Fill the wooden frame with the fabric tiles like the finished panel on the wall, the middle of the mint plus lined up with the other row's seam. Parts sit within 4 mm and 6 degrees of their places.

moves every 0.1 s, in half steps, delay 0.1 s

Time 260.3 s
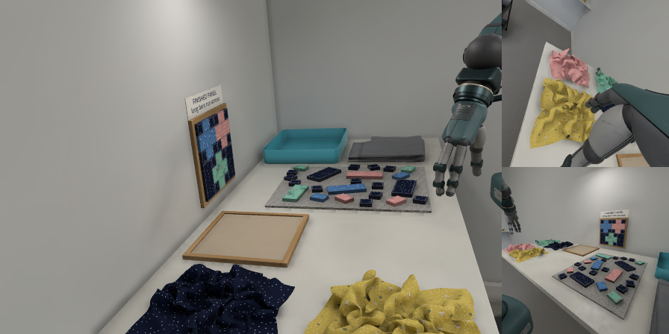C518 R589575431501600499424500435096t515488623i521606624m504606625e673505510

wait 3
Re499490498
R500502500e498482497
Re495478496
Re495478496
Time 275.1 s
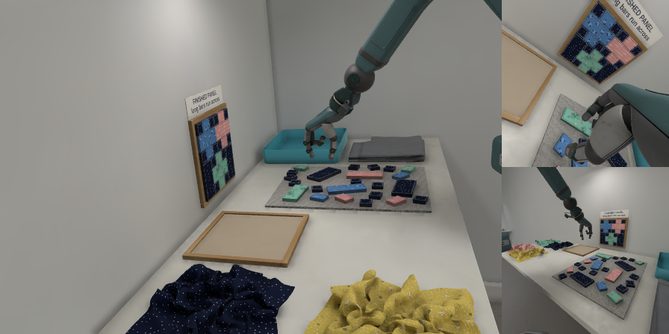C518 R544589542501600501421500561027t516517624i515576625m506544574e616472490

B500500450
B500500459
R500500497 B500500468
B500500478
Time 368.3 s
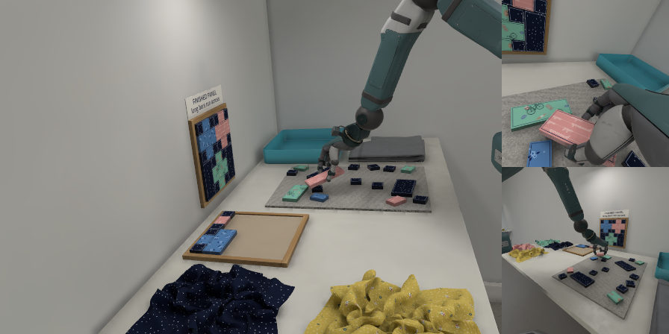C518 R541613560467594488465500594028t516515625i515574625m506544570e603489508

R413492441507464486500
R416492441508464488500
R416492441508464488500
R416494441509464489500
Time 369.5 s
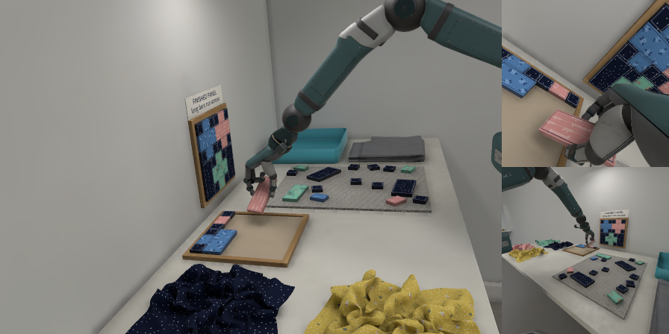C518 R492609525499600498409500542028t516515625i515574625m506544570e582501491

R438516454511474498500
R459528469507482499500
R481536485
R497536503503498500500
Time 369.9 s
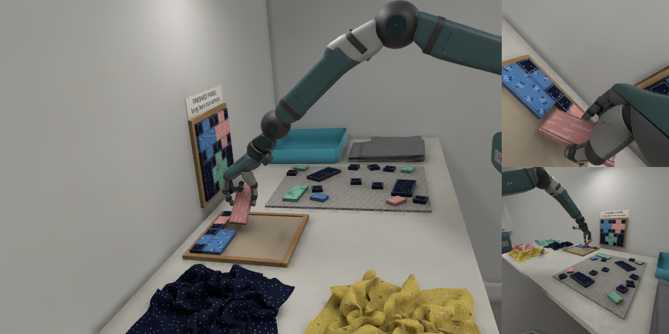C518 R481613517502600505403500526028t516515625i515574625m506544570e576509488

R502532514
R505530517
R505530517
R503528513503500500500
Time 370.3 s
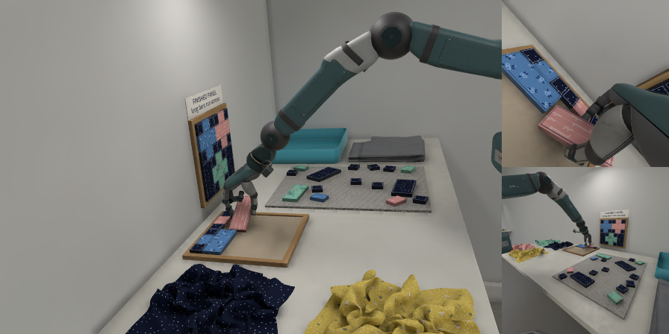C518 R481620520502600506403500526028t515515625i515574625m506544570e575514490

R502522509
R501516504
R501510502
hold
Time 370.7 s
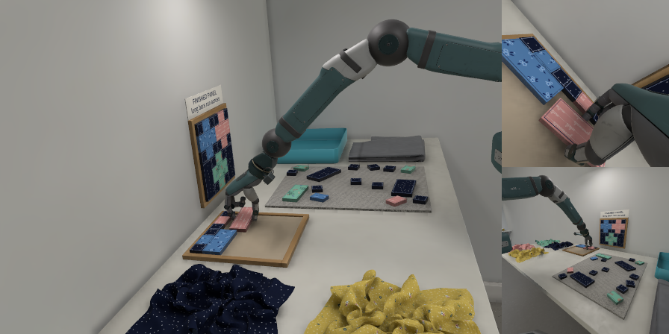C518 R481624521502600507403500526028t515515625i515574625m506544570e574516491

hold
R497500497497502500500
R495500494
R494500490498502501500
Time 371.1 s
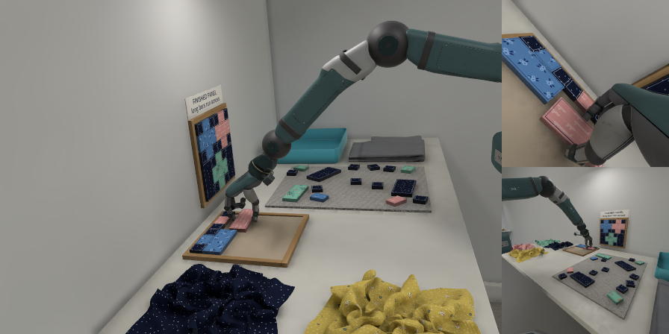C518 R481624521502600506404500527028t515515625i515574625m506544570e574517490

R495500488498502501500
R496502493
R497504497t501503500i500498500
R500502500500500500500t500501500i500499500
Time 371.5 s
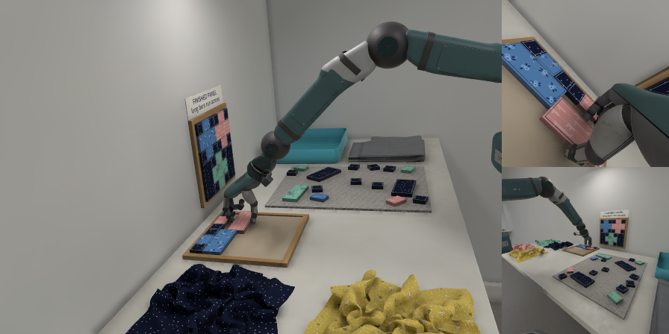C518 R480625519501600505404500527029t515515625i515574625m506544570e573517490

R500500500t500499500i500501500
Rt500497500i500503500
Rt500495500i500505500
hold
Rt500499500i500504500m500500502
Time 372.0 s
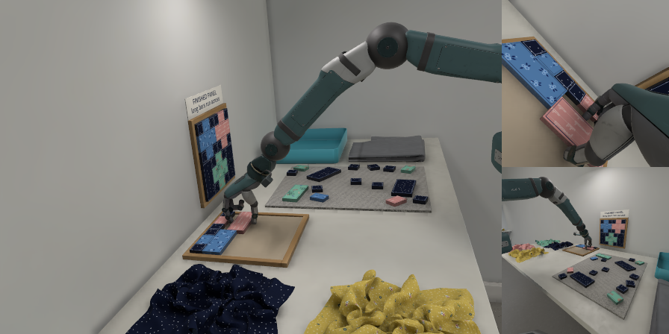C518 R480625519501600505404500527035t515511625i515579625m506544570e573517490

Rm500500503
Rm500500504
hold
R500498500501500502500i500501500m500500501
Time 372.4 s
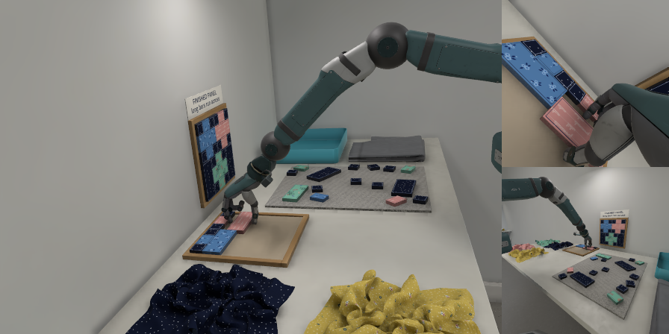C518 R480625519501600505404500527036t515511625i515581625m506544574e573517490

R502496499504500510500
R503492497507500520500
R507490496509500529500i500501500
R507490496511500530500
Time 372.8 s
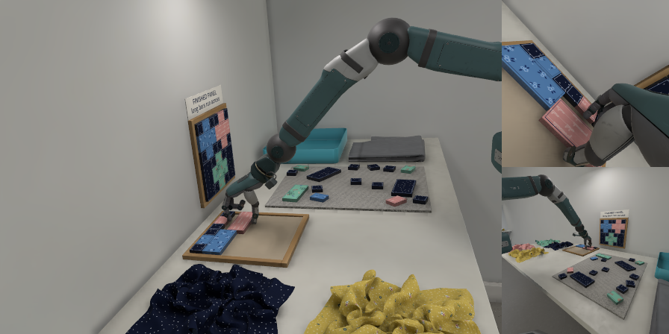C518 R480623519488599509405486527036t515511625i515582625m506544574e575514489

R500492500507500520500
R491498502
R486500505m500500501
R487500503
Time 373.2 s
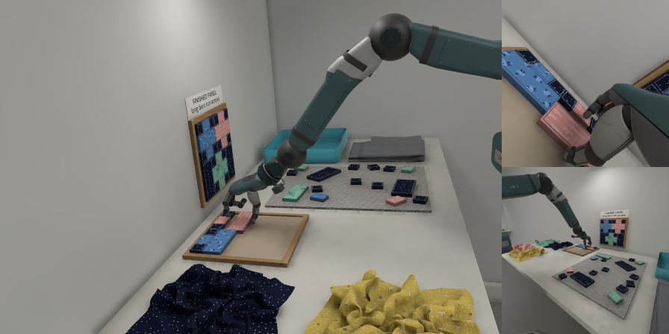C518 R479622519480597512406477526036t515511625i515582625m506544574e575513489

R487500503
R488500505
R488500505
R491500502
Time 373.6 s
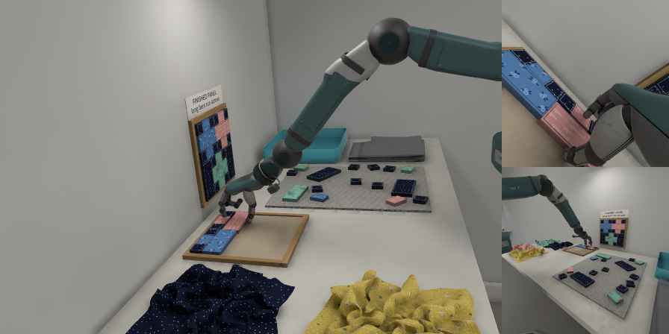C518 R476622520480597512406477526036t515511625i515582625m506544575e574515489

hold
hold
hold
R503490500
R508482501
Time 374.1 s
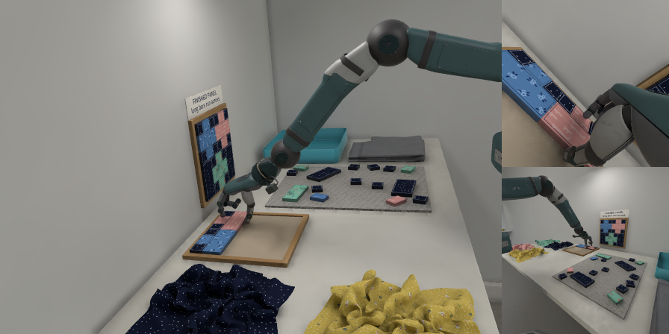C518 R476622520480597512406477526036t515511625i515582625m506544575e574515489

R518476508499504498500
R530476519497506500500t500504500i500495500
R550482536496512498500
R571488550495516497500t500505500
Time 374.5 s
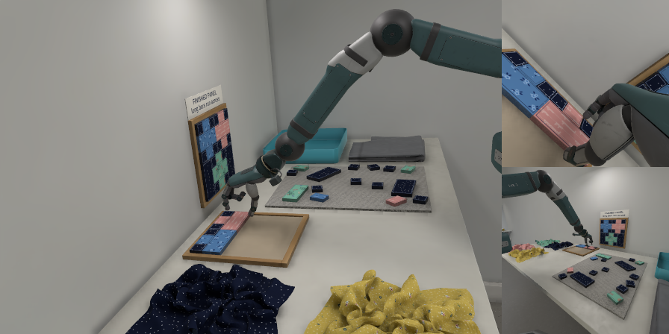C518 R482617524481597511407478531032t515514625i515578625m506544575e577509491

R583494561495518497500t500501500
R588498564495520497500t500506499i501494499m500500498
R591500567493522498500t500501500i500498500m500500499
R592500568493522498500t500507499i500493499m500500498
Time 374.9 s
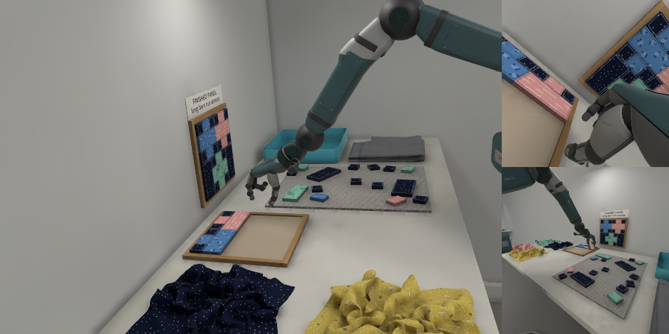C518 R500617536483598509412481544025t516518624i516574625m506544573e584501497

R593500570493522498500t499499500i499502500m500500501
R592502568492524497500
R592500568492524497500i500504501
R592500568493524498500
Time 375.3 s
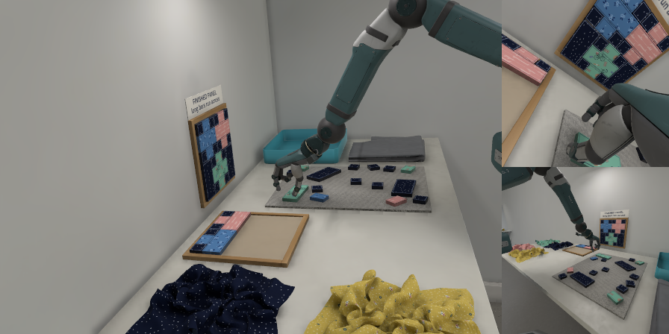C518 R519617550486599506421485560026t515518624i515575625m506544574e592497504

R593500570493526498500t500499500
R593500570493526498500
R593498570494526500500
R593500570493528501500
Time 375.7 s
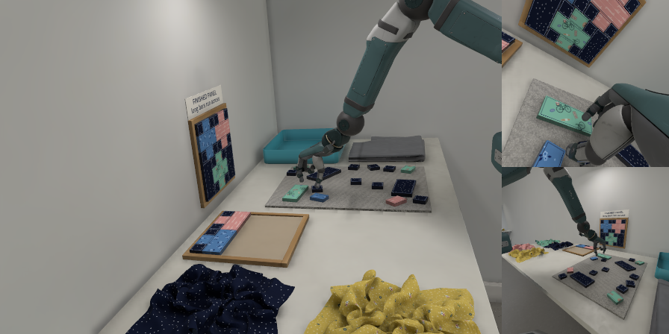C518 R538617564487599504434488574027t515517624i515576626m506544574e600493510

R596500570493528501500
R595500568493528501500
R595500568493528501500
R595500568493528501500
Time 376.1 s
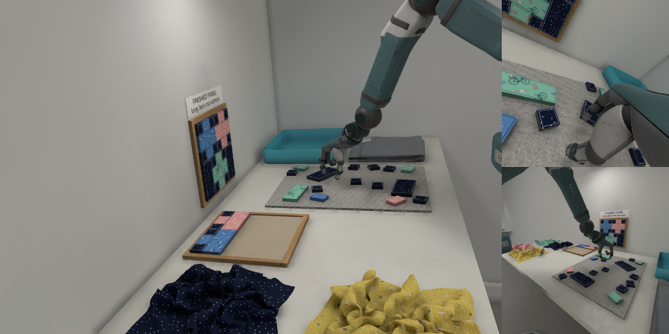C518 R557617577487599501450492586027t515517624i515576626m506544574e609492517

R595500568494528502500
R598500569494530502500
R596502567494530502500
R596504567494528502500
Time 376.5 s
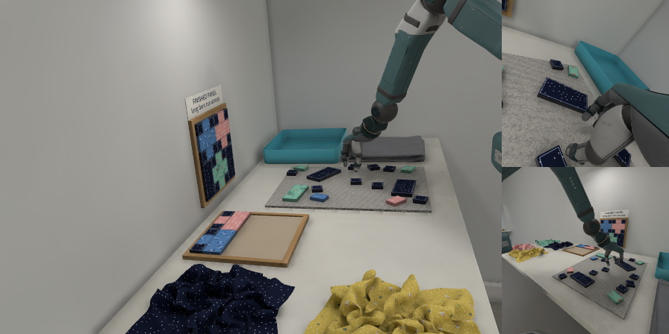C518 R576617591485599500470496595027t515517624i515576626m506544574e618492523

R592504565494528502500
R587506559494526502500
R575506552497522503500
R561508542497518503500
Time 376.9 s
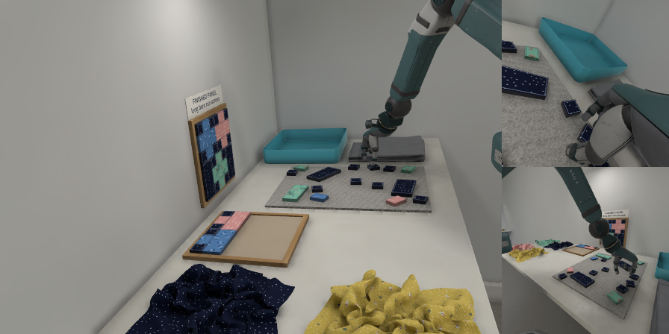C518 R592618603482598499488499599027t515517624i515576626m506544574e626495528

R543504531498512501500
R530502519500508500500
R515502508
hold
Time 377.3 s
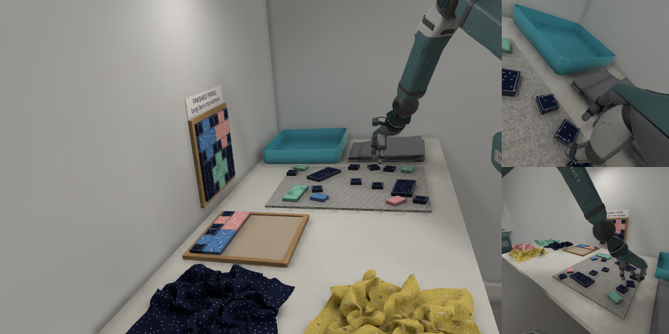C518 R599619607481598499494500600027t515517624i515576626m506544574e629496530

R501500502500500500500
hold
R500500500
R492504499
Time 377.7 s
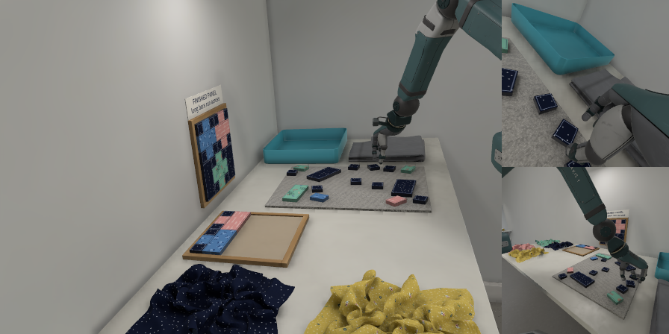C518 R599619607481598499494500600027t515517624i515576626m506544574e629496530

R483508499500498500500
R483518499
R486526499500498500500
R490526501
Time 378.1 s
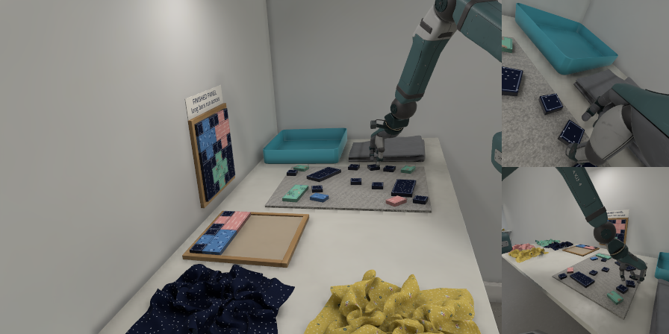C518 R596622607481598499493500600027t515517624i515576626m506544574e627499532

R494518500
R499508498
hold
hold
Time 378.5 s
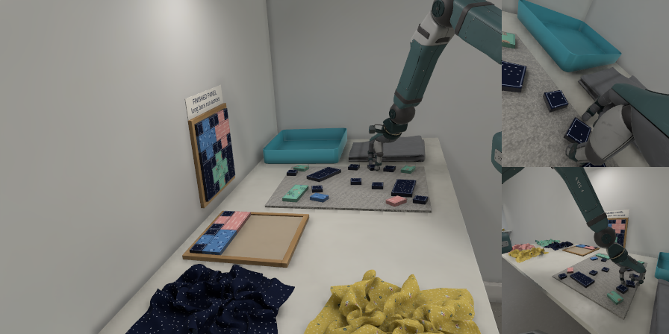C518 R595625607481598498493500600027t515517624i515576626m506544574e627501533

Rt500505500i500494500
hold
Rt500505500i500494500
Rt500504500i500494500
Rt500504500i500494500
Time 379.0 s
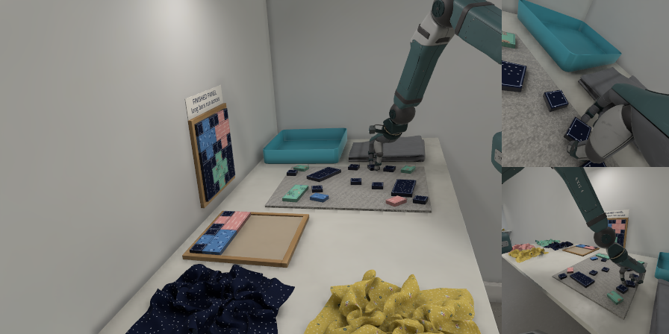C518 R595625607481598498493500600020t515522624i515570626m506544574e627501533

Rt501500500i500498499
R500498500i500498499m500500499
R500488500m500500498
R499476498t500502500i500499500
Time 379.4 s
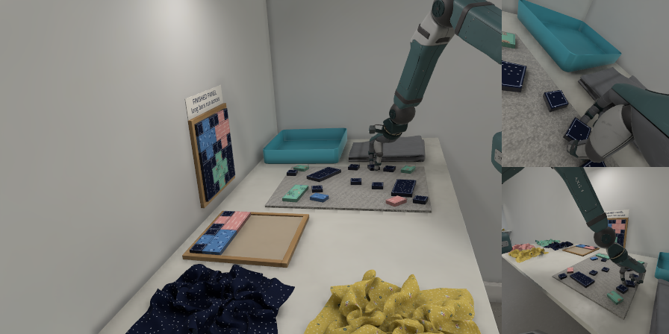C518 R595624607481598498493500600020t516521624i515569625m506544574e627500532

R488464486500498500500
R471458470500494500500i500498500m500500499
R450468446500486500500
R432482426499482498500t499502499
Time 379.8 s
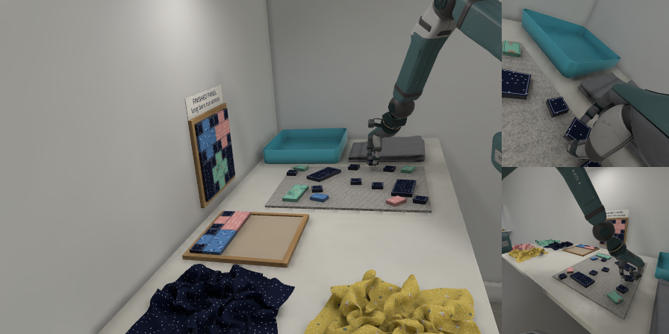C518 R592617603481598498490500599019t516522625i515569626m506544572e625494527

R422494417499478498500
R419498417500478500500
R418502413500476500500t500502500
R416500411500476500500
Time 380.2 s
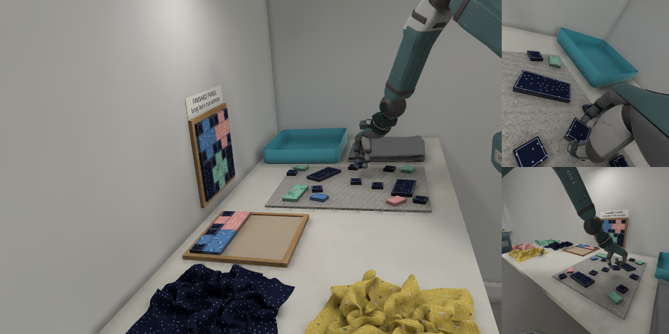C518 R576616586482598495475500597019t515522624i515569626m506544572e618490520

R415502410499474498500
R416500411500474500500
R416500411500474500500
R416500411500476500500
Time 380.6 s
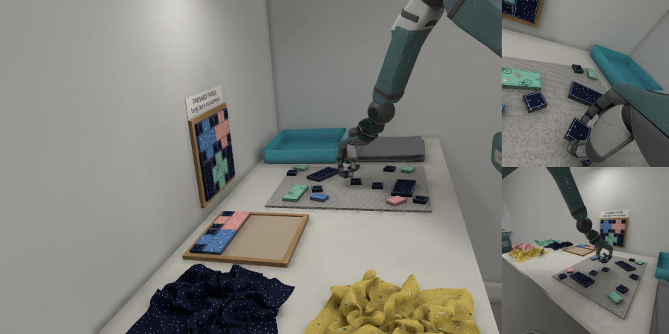C518 R560616568484598493458500591019t515522624i515569626m506544572e609488513

R416502411500474500500
R416502411500474500500
R416500411500474500500
R415500410500474500500
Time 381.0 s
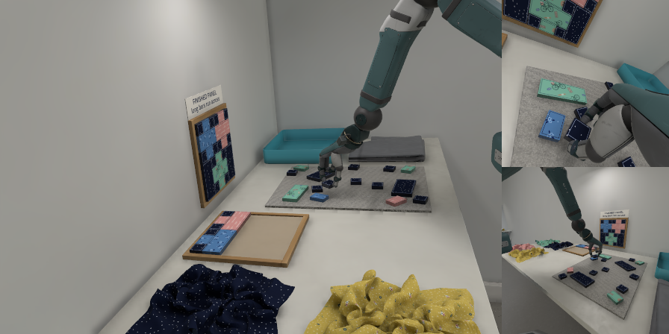C518 R543616551486599491442500581019t515522624i515569626m506544572e601488505

R417500408500474500500
R418500410499476498500
R418500410500476500500
R418500410500476500500
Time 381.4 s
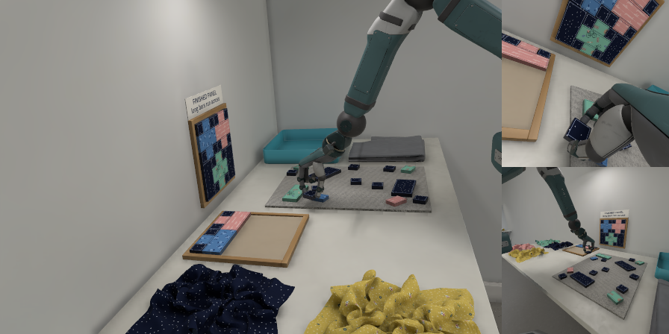C518 R527616533489599488428500569019t515522624i515569626m506544572e593490496

R418502410500476500500
R418500410500476500500
R418500410500478500500
R419500408500478500500
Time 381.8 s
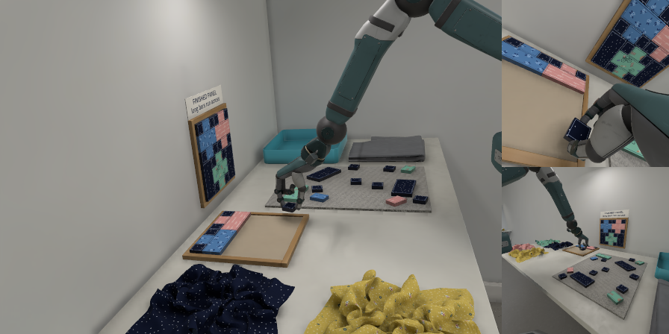C518 R510616515492599487417500556019t515522624i515569626m506544572e586493488

R419500408500478500500
R421500410501480502500
R419500411501480502500
R421504413500482500500
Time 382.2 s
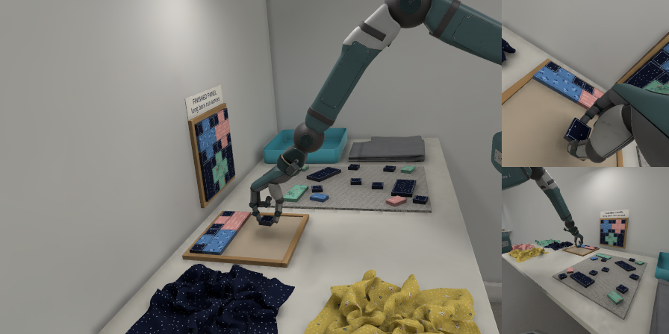C518 R494617497494599487409500543019t515522624i515569626m506544572e579499480

R429512419500484500500
R442522434501486502500
R463532458
R483538478498496501500
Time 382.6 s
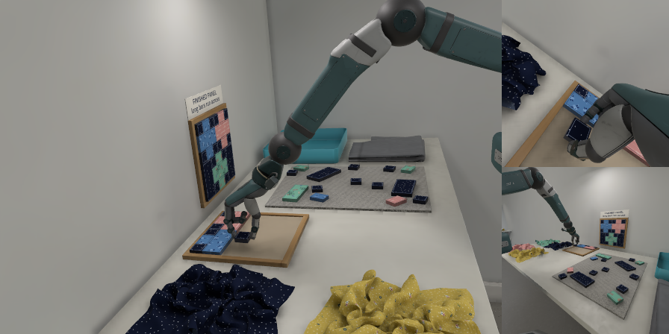C518 R480620482496599487405500532019t515522624i515569626m506544572e573508474

R496528493
R499512498
hold
R500502500500500500500
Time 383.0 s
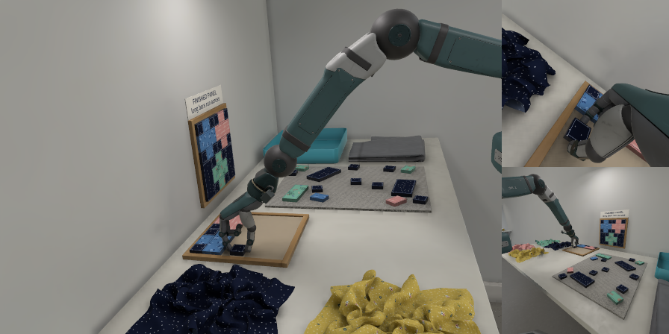C518 R479625480496599487405500531019t515522624i515569626m506544572e572511473

hold
hold
R499496498
R496494495498500501500
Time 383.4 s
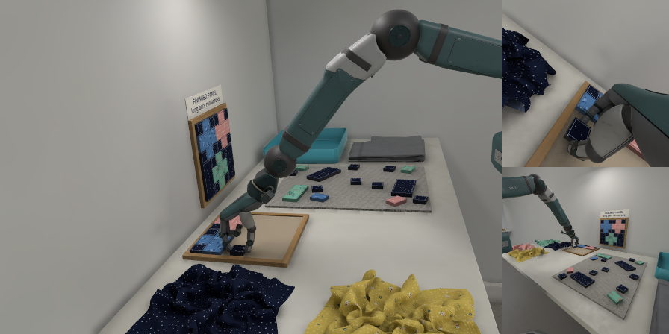C518 R479625480496599487405500531019t515522624i515569626m506544572e572511473

R493496492
R495500491
hold
R499502498i500499500
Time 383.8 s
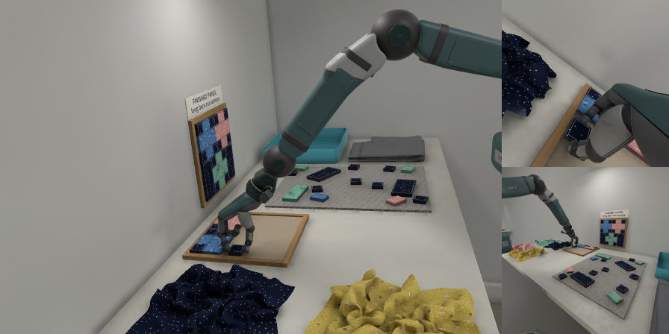C518 R478624479495599486405500531019t515522624i515569626m506544572e572511473

R500502500t500501500
Rt500499500i500501500
Rt500496500i500503500
Rt500494500i500505500
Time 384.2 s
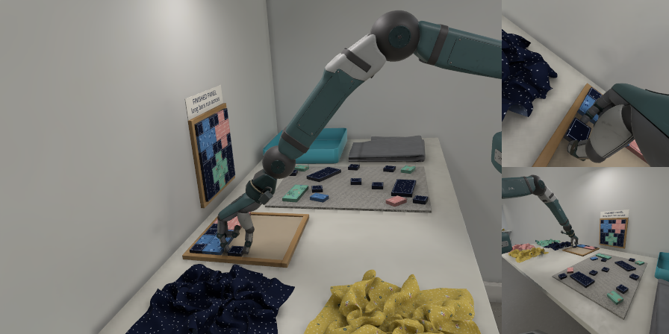C518 R478625479495599486405500531020t515521624i515570626m506544572e572512473

Rt500496500i500506500
Rt500499500m500500501
Rm500500502
hold
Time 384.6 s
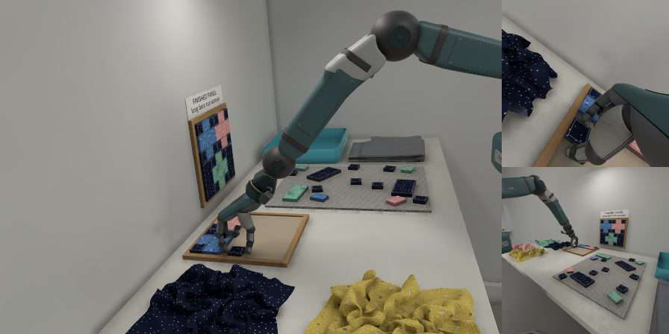C518 R478625479495599486405500531027t514517624i515575626m506544572e572512473

hold
hold
R503498500501500507500
R503496500502500514500i499502499
R506494500503500524500
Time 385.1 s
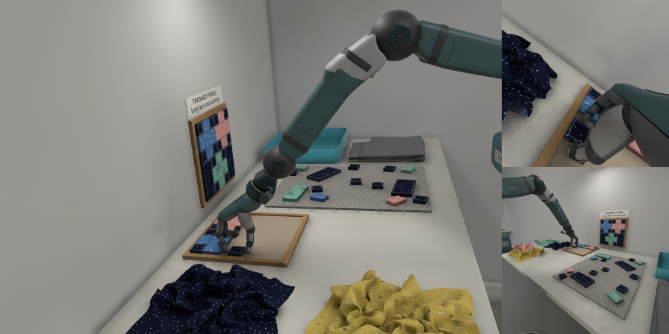C518 R478624479492599486405497531027t515518624i515576626m506544574e572511473

R507494499505500530500i500499500
R509492498505500530500i500499500
R504492499504500526500
R497496500503500516500m500500501
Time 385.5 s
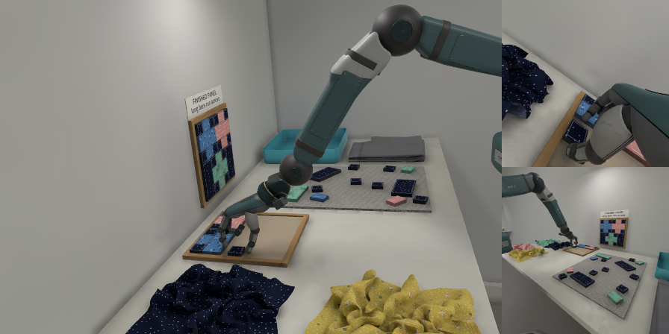C518 R479622479473596489408477531027t515518624i515576625m506544574e573509473

R490502504
R486500505
R486500505
R487500503
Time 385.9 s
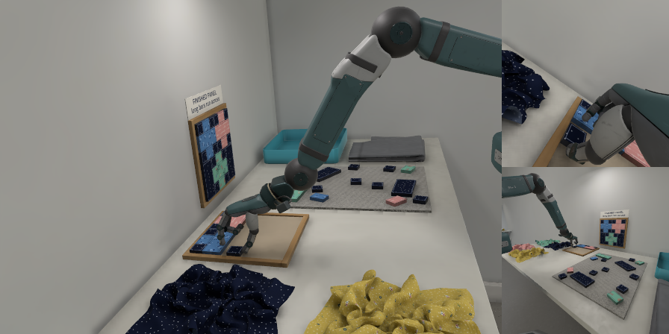C518 R476622479468594490409473530027t515518624i515575625m506544574e572511473

R488500505
R490500504
R491500502
R496500501
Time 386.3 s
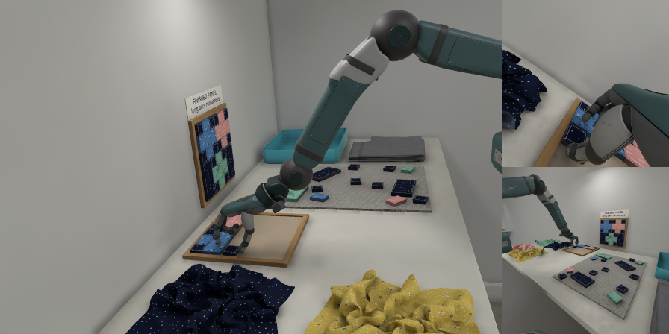C518 R474622480468594490409473530027t515518624i515575625m506544574e571512473

hold
hold
hold
R503492500
R507482499
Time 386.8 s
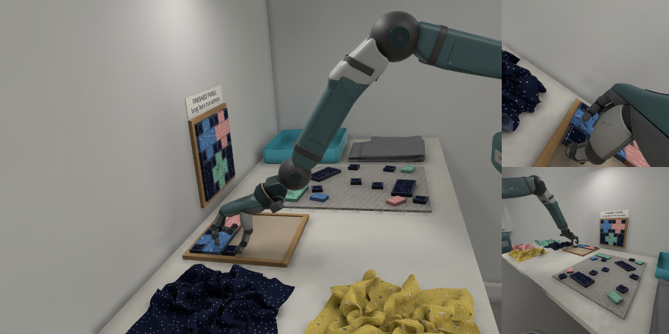C518 R474622480468594490409473530027t515518624i515575625m506544574e572512473

R515476508500502500500
R524476521500504497500t500494500i500507500
R537482542502506493500t500493500
R552488559503508492500
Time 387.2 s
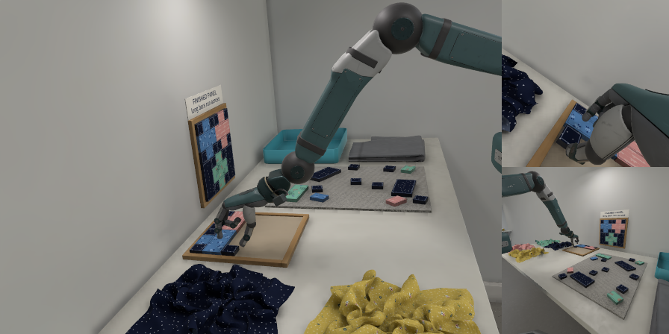C518 R477618483469595491409474532031t515515624i515579625m506544574e575506475

R563494572502510490500
R569496578502512490500
R572498578504512489500
R573500580502512487500t501500500
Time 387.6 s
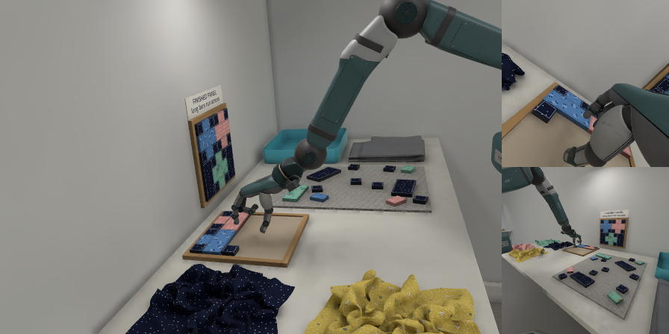C518 R491616498475597495410479538037t514511624i515582625m506544574e580499482

R571500581502514487500
R570500582501514489500
R573500583502514490500
R573500583501514489500
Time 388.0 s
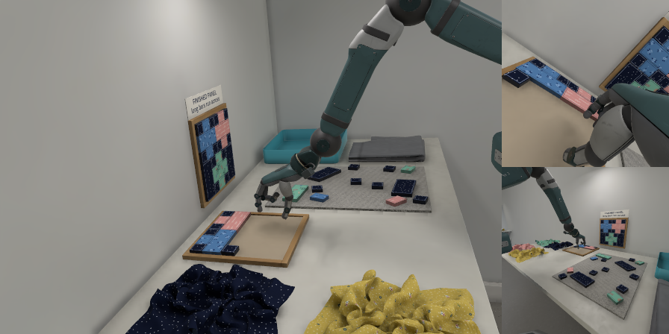C518 R506617514482598497413486547037t515511624i515582625m506544574e586494489

R571500581502512487500
R570500582502512487500
R573502583501514489500
R573502583501514489500
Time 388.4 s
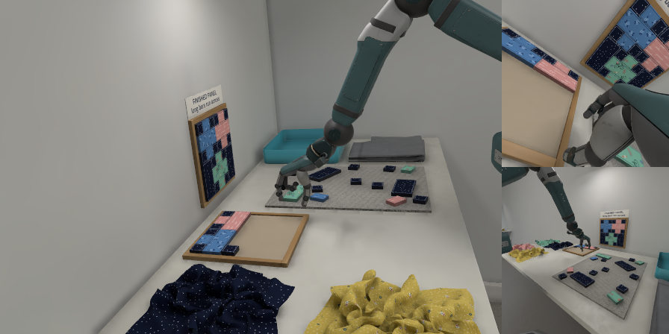C518 R520617530490600500416492554037t515511624i515582625m506544574e592491497

R570504580501514489500
R563506572499512490500
R553508560501510492500
R544506550500508494500
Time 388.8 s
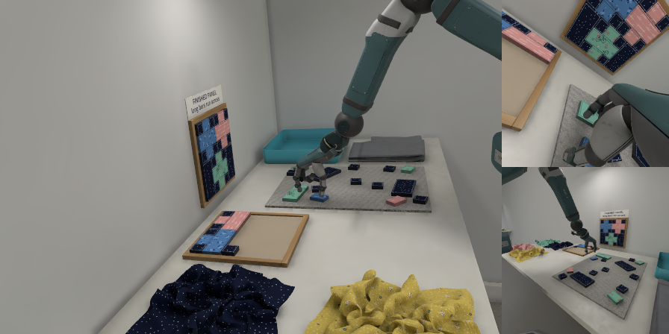C518 R534618545497600500422498562037t515511624i515582625m506544574e597491504

R532504536500506494500
R521502524
R511502512
hold
